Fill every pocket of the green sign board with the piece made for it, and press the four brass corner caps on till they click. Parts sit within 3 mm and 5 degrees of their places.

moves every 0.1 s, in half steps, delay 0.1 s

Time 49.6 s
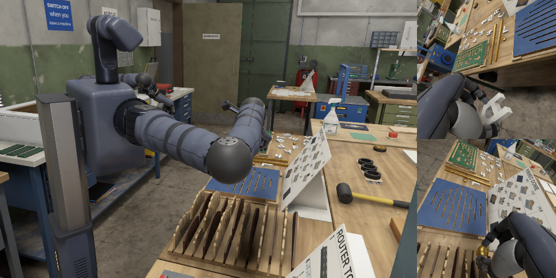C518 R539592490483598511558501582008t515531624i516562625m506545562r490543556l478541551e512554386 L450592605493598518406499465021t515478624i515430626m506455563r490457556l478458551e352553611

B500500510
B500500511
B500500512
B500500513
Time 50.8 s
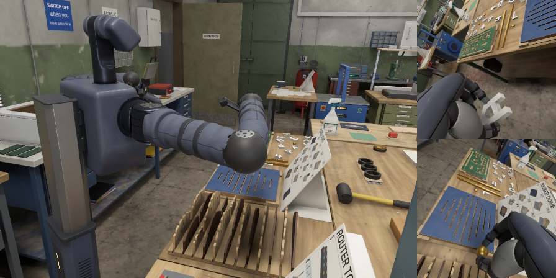C518 R536592506482598509547500588008t515531624i516562625m506545562r490543556l478541551e524554401 L433592608491598517412500453021t515478624i515430626m506455563r490457556l478458551e335553602

B500500517
B500500516
B500500516
B500500515
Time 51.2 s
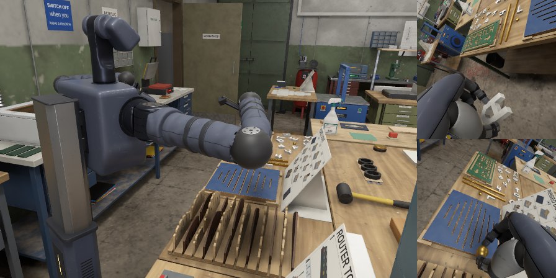C518 R534592512482598508542500591008t515531624i516562625m506545562r490543556l478541551e528554407 L426592609490598517414500449021t515478624i515430626m506455563r490457556l478458551e329553598

B500500514
Rt503511497 B500500513
B500500512
B500500510
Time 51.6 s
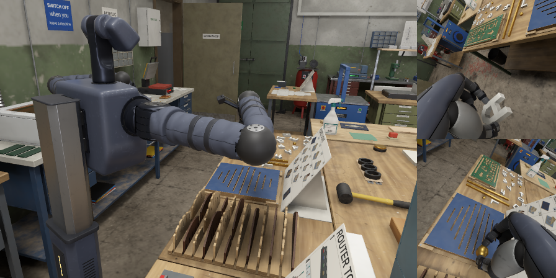C518 R533591518481598508538500592008t516531624i516562625m506545562r490543556l478541551e531554412 L421592610489598516416500445021t515478624i515430626m506455563r490457556l478458551e325553595

B500500508
B500500507
B500500505
Rt500511497 B500500503
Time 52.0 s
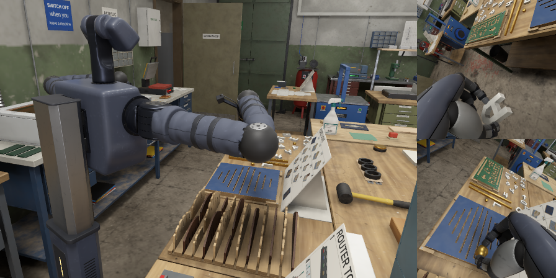C518 R532591521481598507536500593008t517531624i516562625m506545562r490543556l478541551e533554415 L418592610489598516418500443021t515478624i515430626m506455563r490457556l478458551e322553593

hold
hold
hold
hold
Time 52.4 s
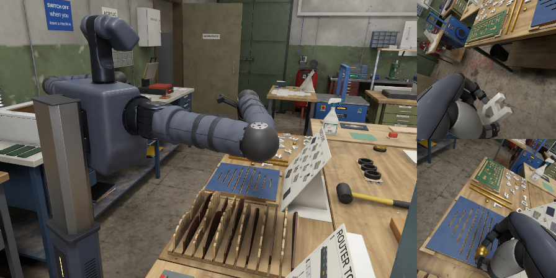C518 R532591521481598507536500593008t516531624i516562625m506545562r490543556l478541551e533554415 L417592610489598516418500443021t515478624i515430626m506455563r490457556l478458551e322553593

hold
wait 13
B498500500
B488500500
B473500500
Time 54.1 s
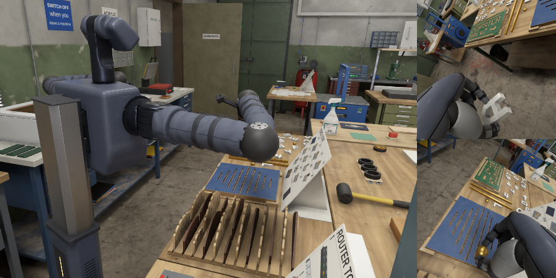C518 R532592521481598507536500593008t516531624i516562625m506545562r490543556l478541551e532554413 L417592610489598516418500443021t515478624i515430626m506455563r490457556l478458551e321553592

B459500499
B454500499
B458500499
B469500499
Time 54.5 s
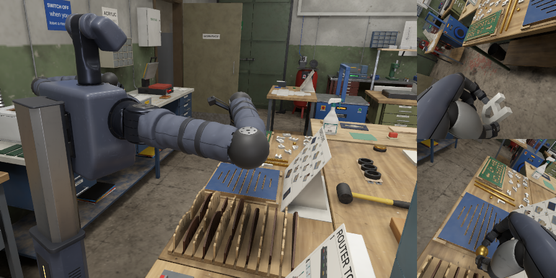C518 R520591506481598507536500593008t516531624i516562625m506545562r490543556l478541551e520554399 L406591595489598516418500443021t515478624i515430626m506455563r490457556l478458551e310553578

B485500500
B497500509
B501500524
B501500541
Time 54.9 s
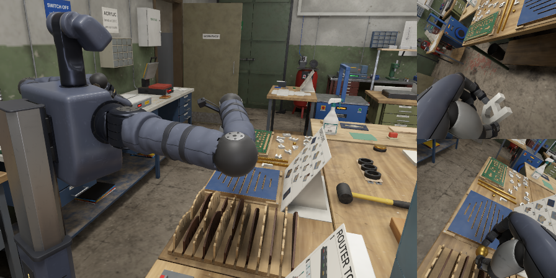C518 R517591502481598507536500593008t516531624i516562625m506545562r490543556l478541551e518554396 L402591591489598516418500443021t515478624i515430626m506455563r490457556l478458551e307553574

R492496498 L490498497 B500500555
B500500563
R496498502 B500500566
B500500563
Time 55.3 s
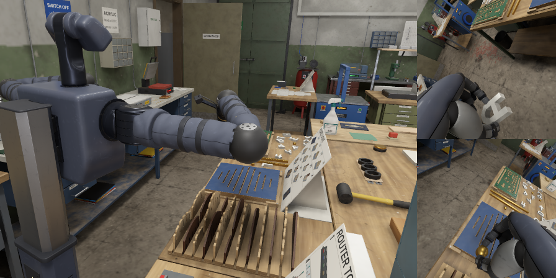C518 R508591524480598504518500598008t516531624i516562625m506545562r490543556l478541551e529554423 L378591590486598514430500429021t515478624i515430626m506455563r490457556l478458551e286553554

B500500554
R502500497 B500500541
B500500525
L502498497 B501500509
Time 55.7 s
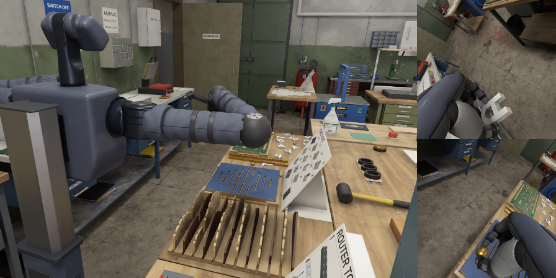C518 R497592541480598500503500600008t516531624i516562625m506545562r490543556l478541551e533554441 L360592587484598511441500419021t515478624i515430626m506455563r490457556l478458551e275553539

R504500498 B504500500
L505500503 B508500498
B513500499
B519500499
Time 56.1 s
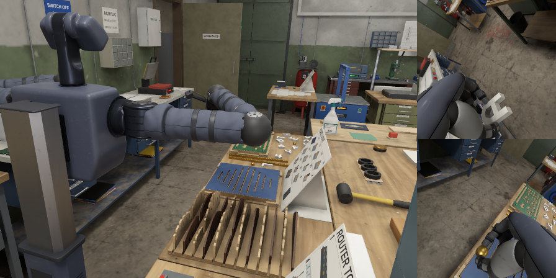C518 R498591543480598501503500600008t516531624i516562625m506545562r490543556l478541551e534554444 L360591589484598512442500419021t515478624i515430626m506455563r490457556l478458551e276553542

B524500499
B528500500
B533500500
B538500500
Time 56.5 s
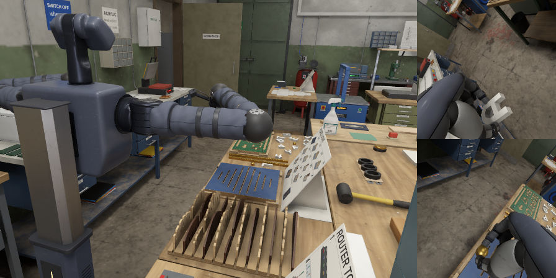C518 R502591553480598501503500600008t516531624i516562625m506545562r490543556l478541551e538554455 L364592599484598511441500419021t515478624i515430626m506455563r490457556l478458551e280553554

B542500500
B546500500
B550500500
B553500500
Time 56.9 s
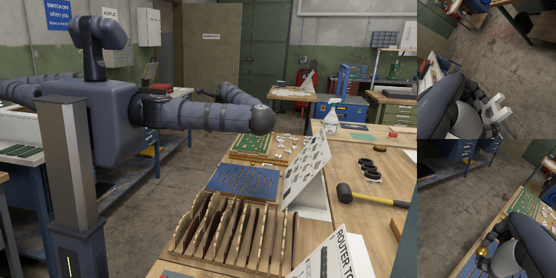C518 R508591571480598501503500600008t516531624i516562625m506545562r490543556l478541551e545554474 L370592617484598511441500419021t515478624i515430626m506455563r490457556l478458551e287553573

B556500500
B560500500
B563500500
B566500500
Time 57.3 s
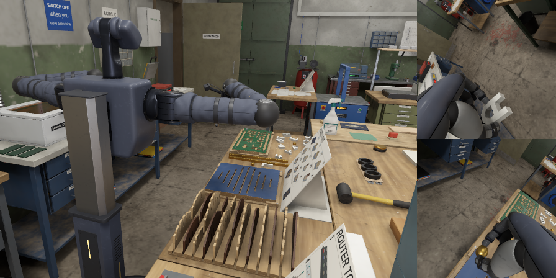C518 R516591595480598501503500600008t516531624i516562625m506545562r490543556l478541551e553554499 L378591641484598512441500419021t515478624i515430626m506455563r490457556l478458551e295553597

B568500500
B570500500
B571500500
Rt500510497i501489496 B572500500
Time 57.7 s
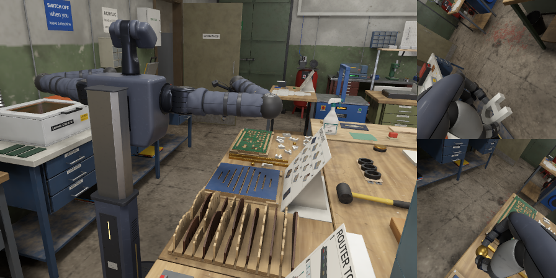C518 R525591624480598500503500600008t516531624i516562625m506545562r490543556l478541551e563554527 L388592670484598511441500419021t515478624i515430626m506455563r490457556l478458551e305553626

B573500500
B575500500
L500500500 B575500500
B574500500
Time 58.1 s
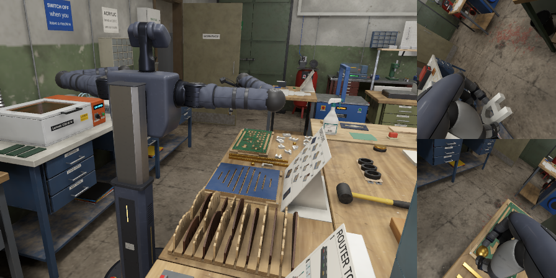C518 R536591654480598501503500600008t515530624i515561625m506545562r490543556l478541551e573554558 L398592700484598511441500419021t515478624i515430626m506455563r490457556l478458551e315553657

B574500500
B574500500
B572500500
B570500500
